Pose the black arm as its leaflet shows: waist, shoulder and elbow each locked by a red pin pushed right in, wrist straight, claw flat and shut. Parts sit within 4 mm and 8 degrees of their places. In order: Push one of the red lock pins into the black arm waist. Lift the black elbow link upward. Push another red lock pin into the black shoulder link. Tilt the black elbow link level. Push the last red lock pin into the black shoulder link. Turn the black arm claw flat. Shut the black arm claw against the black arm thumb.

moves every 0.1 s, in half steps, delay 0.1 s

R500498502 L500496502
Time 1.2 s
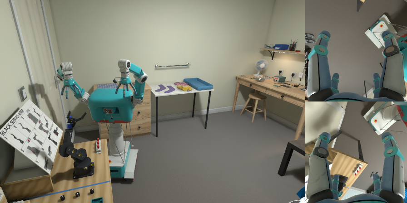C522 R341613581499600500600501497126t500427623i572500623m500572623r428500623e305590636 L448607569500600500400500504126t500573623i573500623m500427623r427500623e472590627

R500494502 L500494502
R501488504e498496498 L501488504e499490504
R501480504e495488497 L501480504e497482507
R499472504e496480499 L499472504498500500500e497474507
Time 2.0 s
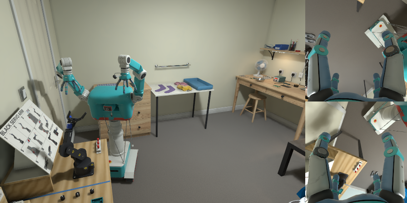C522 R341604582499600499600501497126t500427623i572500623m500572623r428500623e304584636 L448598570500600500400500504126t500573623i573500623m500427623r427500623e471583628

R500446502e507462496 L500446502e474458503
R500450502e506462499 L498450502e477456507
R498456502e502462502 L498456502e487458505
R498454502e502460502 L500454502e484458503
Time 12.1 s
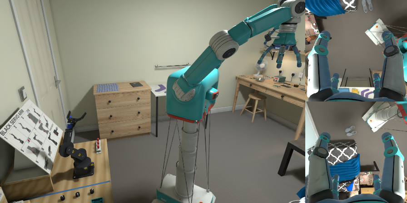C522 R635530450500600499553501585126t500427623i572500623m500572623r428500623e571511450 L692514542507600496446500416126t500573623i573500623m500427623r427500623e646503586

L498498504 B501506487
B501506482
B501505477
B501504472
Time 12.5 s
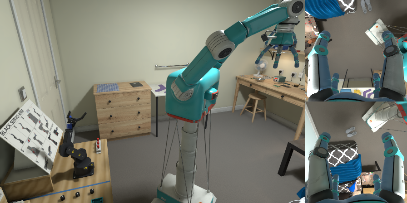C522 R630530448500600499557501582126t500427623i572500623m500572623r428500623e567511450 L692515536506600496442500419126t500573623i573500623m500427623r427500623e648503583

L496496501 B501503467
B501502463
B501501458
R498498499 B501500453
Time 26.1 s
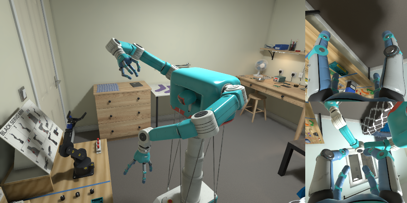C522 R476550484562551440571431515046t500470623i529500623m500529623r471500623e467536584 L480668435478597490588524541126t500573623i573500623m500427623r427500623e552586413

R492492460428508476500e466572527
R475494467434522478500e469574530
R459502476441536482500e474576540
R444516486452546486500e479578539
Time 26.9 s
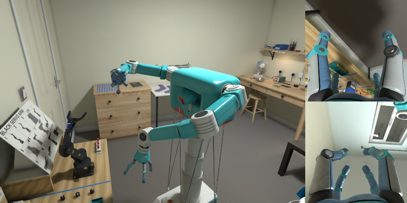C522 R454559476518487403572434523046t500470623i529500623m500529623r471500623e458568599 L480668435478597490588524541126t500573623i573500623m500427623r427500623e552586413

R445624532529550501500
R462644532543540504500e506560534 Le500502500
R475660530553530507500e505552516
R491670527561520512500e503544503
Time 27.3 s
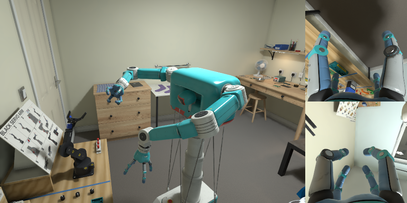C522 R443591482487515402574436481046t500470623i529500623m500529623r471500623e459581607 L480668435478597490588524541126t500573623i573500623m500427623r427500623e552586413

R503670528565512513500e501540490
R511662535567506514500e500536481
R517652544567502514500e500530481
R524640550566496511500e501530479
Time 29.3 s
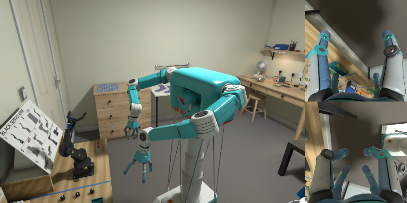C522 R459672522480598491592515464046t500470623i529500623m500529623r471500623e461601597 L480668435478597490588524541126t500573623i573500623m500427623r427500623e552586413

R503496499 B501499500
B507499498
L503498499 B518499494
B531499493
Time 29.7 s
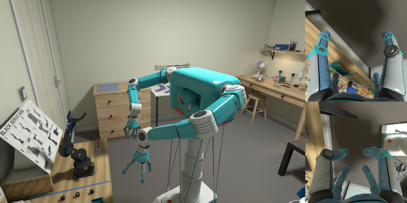C522 R457671523480598491591515462046t500470623i529500623m500529623r471500623e459601597 L475668435477597491589525539126t500573623i573500623m500427623r427500623e546586412

B543499495
B552499493
B558499490
B562499490
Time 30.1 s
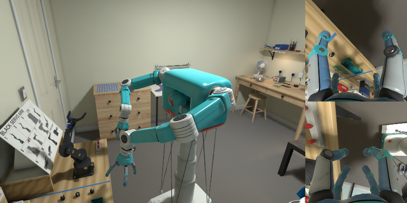C522 R437671518480598492589515457046t500470623i529500623m500529623r471500623e444601592 L451668430477597492590524535126t500573623i573500623m500427623r427500623e522586403

B563498490
B560498491
L502496502 B553498495
B545497500
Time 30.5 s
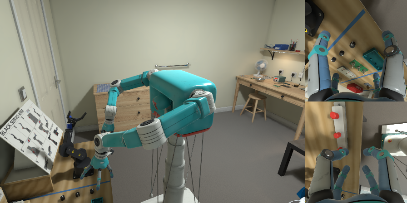C522 R414672513480598493586515452046t500470623i529500623m500529623r471500623e426601588 L423669425477597493593524529126t500573623i573500623m500427623r427500623e492586394

B534497504
B520497510
B508496514
hold
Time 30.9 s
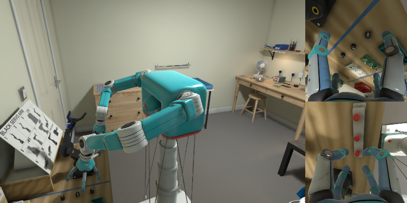C522 R405672510480598493586515452046t500470623i529500623m500529623r471500623e417601584 L413668421477597493593524529126t500573623i573500623m500427623r427500623e483586390

hold
hold
hold
hold
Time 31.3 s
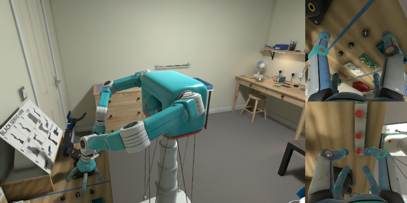C522 R405672509479598493587515452046t500470623i529500623m500529623r471500623e416601583 L414668421477597493592524530126t500573623i573500623m500427623r427500623e483586390

hold
hold
hold
R498512500t500502500i498500500m500498500r502500500 L491504506 B500500500
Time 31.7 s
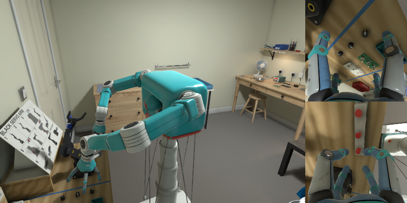C522 R405672509479598493587515452046t500470623i529500623m500529623r471500623e416601583 L414668421477597493592524530126t500573623i573500623m500427623r427500623e483586390

R496528499t500505500i495500500m500495500r505500500 L479510512
R496540501i495500500 L465520522
R498544500t500505500i495500500m500495500r505500500 L456528526
R500534500t500505500i494500500m500495500r505500500 L458534528
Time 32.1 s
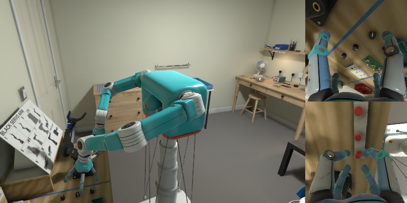C522 R404680509480598493587515452036t500475623i525500623m500525623r475500623e418606582 L407673425477597493592524530126t500573623i573500623m500427623r427500623e479591398

R500518500t500505500i494500500m500495500r505500500 L466536528
R500506502t500505500i494500500m500495500r505500500 L485530524
Rt500505500i494500500m500495500r505500500 L506520520
Rt500505500i494500500m500495500r505500500 L520508512
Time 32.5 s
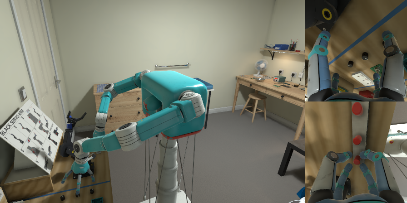C522 R404683509479598493587515452025t500481623i518500624m500519623r481500623e418607581 L403680430477597493592524530126t500573623i573500623m500427623r427500623e476596406

Rt500505500i494500500m500495500r505500500 L524500511500502500500
R502496500t500505500i494500500m500495500r505500500 L524496511
Rt500505500i494500500m500495500r505500500 L524496513
Rt500505500i494500499m500494500r506500500 L523498517
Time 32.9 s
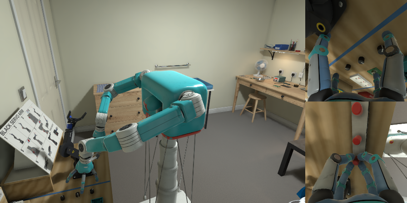C522 R404683509479598493587515452013t500487623i512500624m500514624r486500624e418607581 L408680432477597493592524529126t500573623i571500624m500427623r427500623e477595403

Rt500505500i498500499m500494500r502500500 L521498516
R502496500t500503498i493500496m500494497r506500497 L517498516i502500499
R502492500t500508495i486500492m500487492r514500492 L512498511i503500499
R502480500t500512491i479500487m500480486r520500487 L507498507
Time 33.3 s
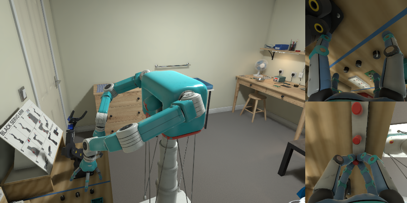C522 R404682509479598493587515452010t500489623i511500623m500512624r487500624e418607581 L411680434477597493592524530126t500573623i571500624m500427623r427500623e477595402

R500466500t500513492m500480487r520500487 Li504500498
R500460500t500511493
R502466500i483500490r520500488 L502496502i504500498
R502478500t500508496i486500492m500486492r517500490 Li505500498
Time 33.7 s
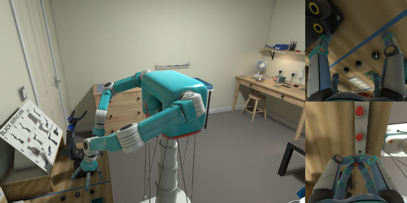C522 R404675509479598493587515452006t500492621i508500622m500510622r487500623e417603582 L411680435477597493592524529126t500573623i571500624m500427623r427500623e477595402

Rt500506497i489500494m500488494r514500492
R502498502i488500494r516500492 Li506500498
Rm499488493r516500491
hold
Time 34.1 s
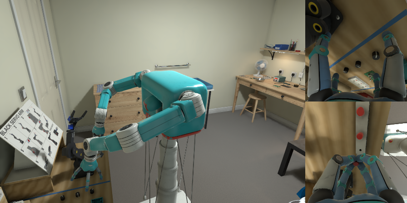C522 R404674509479598493587515452007t500491622i509500623m500512623r487500623e417603583 L411680435477597493593524529126t500573623i572500624m500427623r427500623e477595402

Li505500497
R509490498m499486492 L503496505
R518478491 L505496505
R530464479 L507496507i506500497
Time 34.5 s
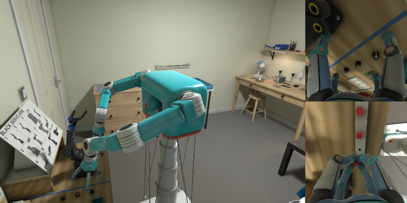C522 R405673508479598493587515452008t500491622i509500623m500513623r487500623e417602582 L412680435477597493593524529126t500573623i572500623m500427623r427500623e477595402

R539456465m499485492 L508496512
R542456451502500500500t500506497m499485492 L511496516i506500498
R538462442m498485492r516501491 L511496518
R531468433m498485492r516501491 L509496516
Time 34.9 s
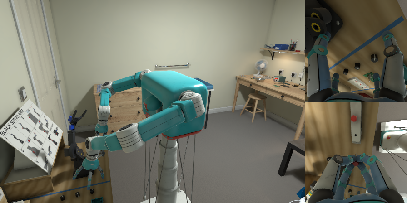C522 R414664498479598494587515452008t500491622i509500623m500512623r487500623e415601573 L414680437477597493593524529126t500573623i573500623m500427623r427500623e477594402

R524474427i488501494m498485492r516501491 L507496516
R516482426i488501494m498485492r517501491 L506496513
R509488422i488501494m498485492r517501491
R501494423i488501493m498485491r517501490
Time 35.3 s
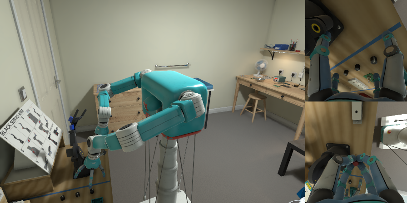C522 R417661482480598494587515452009t500491622i509500623m500512623r487500623e415601556 L414680439477597493592524530126t500573623i571500624m500427623r427500623e477594402

R495498422i488501493m498485491r517501490 L502496502i507500496
R486504424i488501493m498485491r517501490 L504494489497502504500
R478508426t499507496i488501493m498484491r518501490 L510488469496502509500
R476508436498500502500t499507496i488501493m498484491r518501490 L520476449495502517500
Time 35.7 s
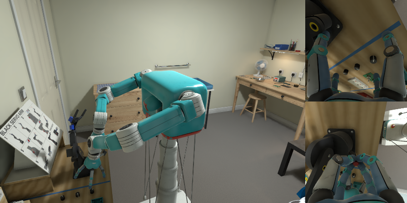C522 R414662465480598495587515452008t500491622i509500623m500512623r487500623e420601540 L415679436474596492592527529126t500573623i577500621m500427623r427500623e478593400

R477508451t499508495i486501491m497482489r519501488 L535464435493500525500i498500501
R483506470t499509495i484501490m497480488r521501487 L538448442490500531500i495500502
Rt499506497i489501494m497485491r517501490 L533432457490502531500i495500503
R500498500t499505497i490502494m497484491r516501491 L519430477493502527500
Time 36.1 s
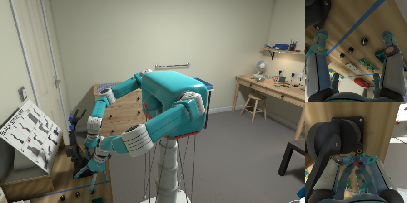C522 R410664458480598494587515452008t500491622i508500623m500512623r487500623e422602534 L421671425457589487585545526126t500573623i575500622m500427623r427500623e485588388

Rt499506497i490502494m497484491r517501490 L503442493494500521500
Rt499506497i489502494m497484491r517502490 L496462501495500513500
Rt499506497i489502494m497484491r517502490 L496482501497500506500
Rt499506497i489502495m497484491r517502490
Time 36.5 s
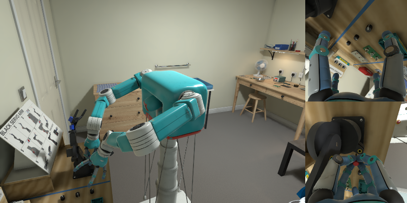C522 R410664458479598494587515452008t500491622i509500623m500512623r487500623e423602534 L421661423445582484579557524126t500573623i573500623m500427623r427500623e490582382

Rt499506497i490502495m497484491r518502490
Rt499506497i489502495m497484491r518502490
Rt499506497i489502494m497484491r518502490
Rt499506497i489502494m497484491r518502489
Rt499506497i490502494m497484491r518502489
Rt499506497i490502494m497484491r518502489
Rt499506497i490502495m497484491r518502490
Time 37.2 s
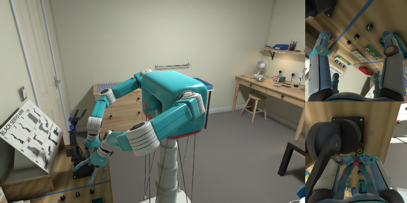C522 R410664458479598494587515452009t500491622i509500623m500512623r487500623e423602534 L421661423445582483579557524126t500573623i573500623m500427623r427500623e490582382

Rt499506497i490502495m497484491r518502490
Rt499506497i490502495m497484491r518502489
Rt499506497i490502495m497484491r518502489
R502500500500500498500t499505497i490502495m497484491r518502489
R502504500t499505497i490502495m497484491r518502489
R504506501499500496500t499505497i490502495m497484491r518502489
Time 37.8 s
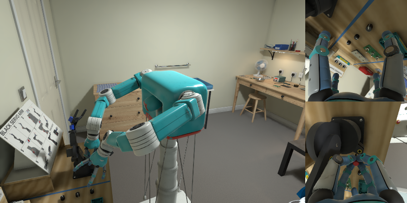C522 R410664458480598494587515452009t500490622i509500623m500512623r487500623e423602533 L421661423445582483579557524126t500573623i573500623m500427623r427500623e490582382

R504508503499500496500t499505497i490502495m497484491r518502489
R502508502t499505497i490502495m497484491r518502489
R502508502t499505497i490502495m497484490r518502489
R502508502t499505497i490502495m497484490r518502489
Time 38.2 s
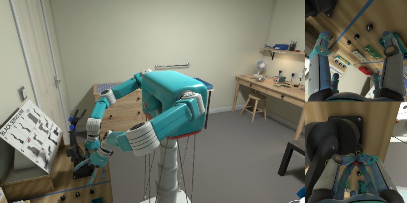C522 R411667458482598493587513452009t500490622i509500623m500512623r487500623e423603534 L421661423445582483579557524126t500573623i573500623m500427623r427500623e490582382

R500508502t499505497i490502495m497484490r518502489
R500508500t499505498i490502495m497484491r518502490
R502510502t499507497i488502494m497482490r518502489
R499514504t499508496i486502492m496480488r520502488
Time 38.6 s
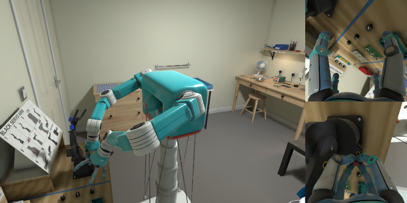C522 R411668458482598493587513452008t500491622i509500623m500512622r487500623e423604534 L421660423445582483579557524126t500573623i573500623m500427623r427500623e490582382

R500498500t499509495i484502491m496479487r521502486
Rt499509495i485503491m496480488r521502487
R500498500t499509496i485503492m496480488r522502487
R502498502t499509496i485503492m496480488r522502487
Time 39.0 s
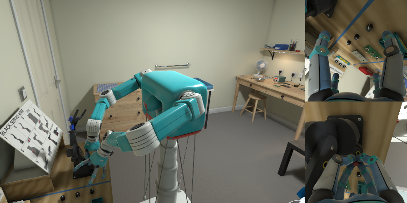C522 R411668458482598493587513452008t500491622i509500623m500512622r487500623e423604533 L421661423445582484579557524126t500573623i573500623m500427623r427500623e490582382

Rt499509495i485503491m496480488r522502486
Rt499509495i485503491m496480488r522503486
R502500500t499509495i485503491m496480488r522503486
R502502502t499508495i485503491m496480488r522503486
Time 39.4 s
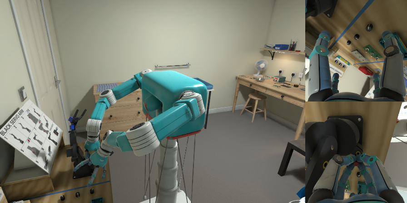C522 R411668458482598493587513452008t500491622i509500623m500512622r487500623e423604533 L421661423445582483579557524126t500573623i573500623m500427623r427500623e490582382

R502504502t499508495i485503492m496480488r522503486
Rt499508495i486503492m496480488r522503486
Rt499508496i486503492m496480488r522503487
Rt499508496i486503492m496480488r522503487
R502500502t499508496i486503492m496480488r522503487
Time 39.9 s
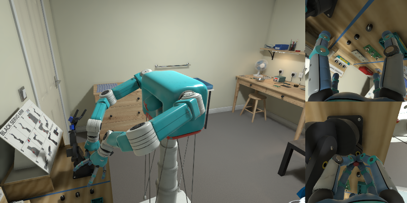C522 R411668458482598493587513452008t500491622i509500623m500512622r487500623e423604534 L421661423445582483579557524126t500573623i573500623m500427623r427500623e490582382

R501500504t499508495i486503492m496480488r522503486
R500500502t499508495i486503491m496479487r522503486
R502498498t499508495i486503492m496480488r522503486
R502498498t499508496i486503492m496480488r522503486
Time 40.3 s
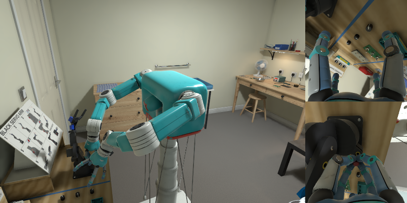C522 R411668458482598493587513452008t500491622i509500623m500512622r487500623e423604534 L421661423445582483579557524126t500573623i573500623m500427623r427500623e490582382

R500496500t499508496i486503492m496480488r522503486
R498496500t499507497i488503494m496481489r520503488
R498498500t499505497i490503495m496483490r518503489
R500502500t499504498i492503496m496485491r517503490
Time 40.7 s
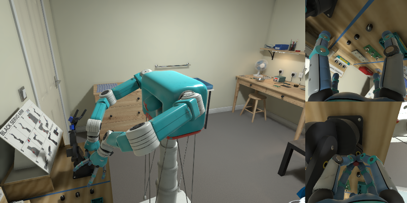C522 R410668458482598493587513452008t500491622i509500623m500512622r487500623e423604533 L421661423445582483579557524126t500573623i573500623m500427623r427500623e490582382

R502504500t499504498i492503496m496483491r517503491
Rt499506497i490503495m496481489r519503489
R502504502t499507496i488503493m496479487r521503486
R501504504t499509495i486503492m495478486r522503486
